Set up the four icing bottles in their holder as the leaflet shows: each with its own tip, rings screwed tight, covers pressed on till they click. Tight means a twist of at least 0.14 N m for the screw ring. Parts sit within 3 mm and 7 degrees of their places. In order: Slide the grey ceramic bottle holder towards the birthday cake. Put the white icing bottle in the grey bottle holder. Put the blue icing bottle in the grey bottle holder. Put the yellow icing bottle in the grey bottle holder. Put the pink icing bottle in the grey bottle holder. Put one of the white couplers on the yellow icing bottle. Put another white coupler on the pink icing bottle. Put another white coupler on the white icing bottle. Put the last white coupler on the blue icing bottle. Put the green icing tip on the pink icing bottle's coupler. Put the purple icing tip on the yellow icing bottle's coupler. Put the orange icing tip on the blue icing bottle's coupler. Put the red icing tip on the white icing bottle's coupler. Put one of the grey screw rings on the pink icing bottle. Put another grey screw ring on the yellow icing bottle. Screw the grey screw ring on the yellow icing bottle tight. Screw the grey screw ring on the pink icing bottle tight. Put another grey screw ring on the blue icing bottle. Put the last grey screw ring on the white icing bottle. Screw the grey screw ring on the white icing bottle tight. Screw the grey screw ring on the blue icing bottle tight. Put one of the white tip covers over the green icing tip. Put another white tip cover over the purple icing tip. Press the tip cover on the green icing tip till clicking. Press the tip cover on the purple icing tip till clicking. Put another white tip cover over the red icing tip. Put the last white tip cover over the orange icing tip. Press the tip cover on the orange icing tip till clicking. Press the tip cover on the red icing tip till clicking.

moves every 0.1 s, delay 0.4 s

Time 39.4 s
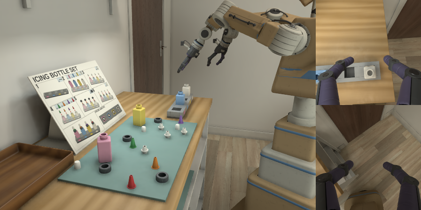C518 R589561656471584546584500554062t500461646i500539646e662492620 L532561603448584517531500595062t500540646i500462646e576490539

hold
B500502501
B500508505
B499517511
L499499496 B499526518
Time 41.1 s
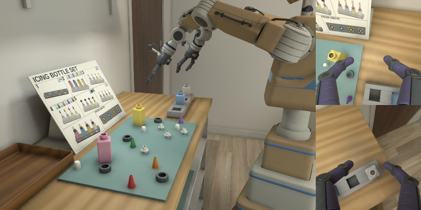C518 R527561590461584538569499573062t500461646i500539646e603492570 L485561524446584504507500600062t500540646i500462646e541490468

B497557538
B497552534
B497544529
B498536524
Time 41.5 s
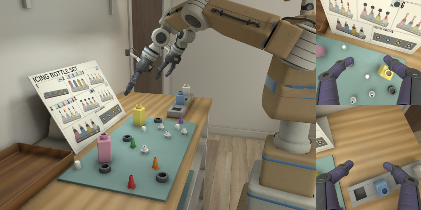C518 R500561547456584532558499581062t500461646i500539646e579492539 L468561477446584497494500600062t500540646i500462646e531490430

B499529519
B499519512
B499510506
hold
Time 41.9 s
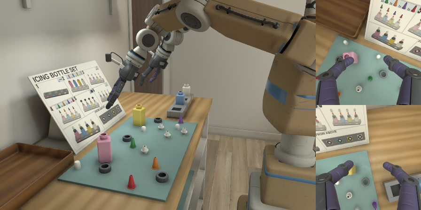C518 R484561512453584527549499587062t500461646i500539646e565492516 L459561438447584491483500599062t500540646i500462646e527490403

hold
hold
hold
hold
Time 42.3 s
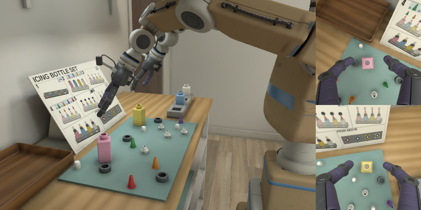C518 R481561504452584526547499588062t500461646i500539646e561492510 L457561429447584490481500598062t500540646i500462646e526490396

hold
hold
R502508500 L503507499
R502517499500499500500 L504517498
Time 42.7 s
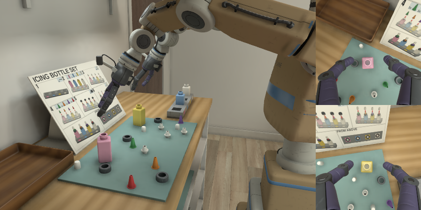C518 R481561504452584526547500588062t500461646i500539646e561492509 L457561430447584489481500598062t500540646i500462646e526490395

R501526499 L504526498
R501530500500499501500 L504530498
R501527500 L504528498
R502521500 L503521498
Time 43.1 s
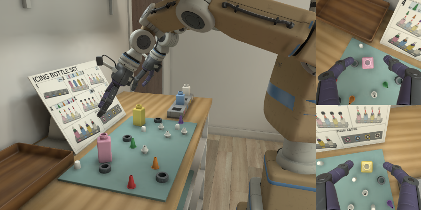C518 R481564504452584526547499588062t500461646i500539646e561494510 L458564430447584489481500598062t500540646i500462646e525492395

R502511499499499500500 L502510499
L502502499
hold
hold
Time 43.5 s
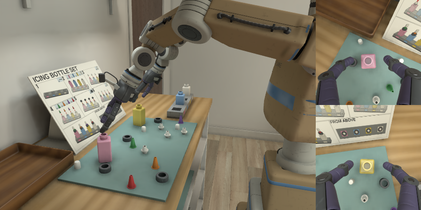C518 R480577504452584526546500589062t500461646i500539646e559501511 L459577429447584489481500598062t500540646i500462646e523498395

hold
hold
R502499499
L501498498
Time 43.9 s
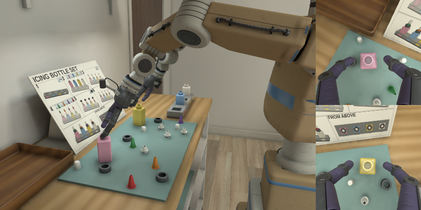C518 R480578504451584524545500589062t500461646i500539646e559501511 L459578429447584489481500598062t500540646i500462646e523499394

R501498499
hold
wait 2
R503509501t500505500i500495500 L503509500500499501500t500495500i500505500
R503520501501501500500 L503519501
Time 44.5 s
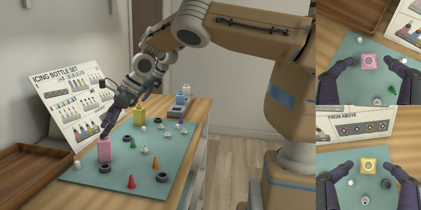C518 R480578503451584524545500589062t500461646i500539646e559502511 L458578429447584489481500598062t500540646i500462646e523499394

R502522501t500505500i500495500 L502522501t500495500i500505500e498522505
R502518500t500505500i500495500 L501518500t500495500i500505500e498520502
R502512500t500505500i500495500 L502512499t500495500i500505500
R502506500t500505500i500495500 L502506499t500495500i500505500
Rt500505500i500495500 Lt500495500i500505500
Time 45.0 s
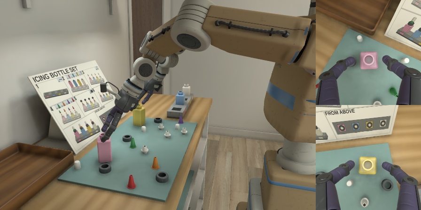C518 R480585504452584526546499589053t500465646i500534646e559506510 L459585429446584489480500598053t500535646i500466646e522504395

Rt500502500i500495500 Lt500495500i500505500
R502499500t500499500i500495500 Lt500495500i500505500
Rt500504499i500494499 Lt500496499i500506499
Rt500512497i500486496 Lt500490497i500516495
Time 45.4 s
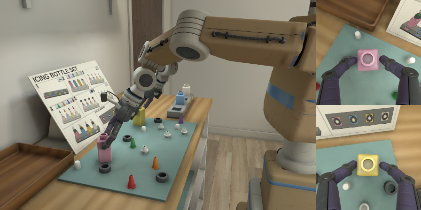C518 R480589504452584526546499589042t500470646i500530646e558509510 L459589429446584489480500598043t500530646i500471646e522507395

R502499499t500519494i500477492 Lt500484494i500525491
Rt500518494i500476491 Lt500483494i500526490
Rt500518494i500474491 Lt500482494i500527490
R502491500 L502491500
R502478500500499500500 L503478501
